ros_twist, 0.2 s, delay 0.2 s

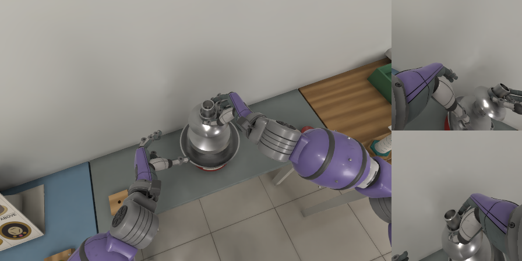R 704 90 301, 30 76 -57, 93 -37 0, 29, tips 14 16 124, 14 75 125, 6 45 63, -10 43 55. L 623 209 288, 52 -67 -53, -78 -62 3, 93, tips 15 7 124, 24 -101 125, 7 -101 125, -10 -40 66. Base. Camera 377 139 825, 47 -1 -88, -16 -98 -8

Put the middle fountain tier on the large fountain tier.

right_twist: {linear: {x: -0.001, y: 0.001, z: -0.065}, angular: {x: 0.00, y: 0.00, z: 0.00}}
right_gripper: {position: 0.013}
right_thumb: {thumb_x: 0.000, thumb_y: 0.000, thumb_z: 0.000}
right_index: {index_x: 0.000, index_y: 0.000, index_z: 0.000}
right_middle: {middle_x: 0.000, middle_y: 0.000, middle_z: 0.000}
right_ring: {ring_x: 0.000, ring_y: 0.000, ring_z: 0.000}
left_twist: {linear: {x: 0.000, y: 0.000, z: 0.000}, angular: {x: 0.00, y: 0.00, z: 0.00}}
left_gripper: {position: 0.094}
left_thumb: {thumb_x: 0.000, thumb_y: 0.000, thumb_z: 0.000}
left_index: {index_x: 0.000, index_y: 0.000, index_z: 0.000}
left_middle: {middle_x: 0.000, middle_y: 0.000, middle_z: 0.000}
left_ring: {ring_x: 0.000, ring_y: 0.000, ring_z: 0.000}
cmd_vel: {linear: {x: 0.000, y: 0.000}, angular: {z: 0.00}}
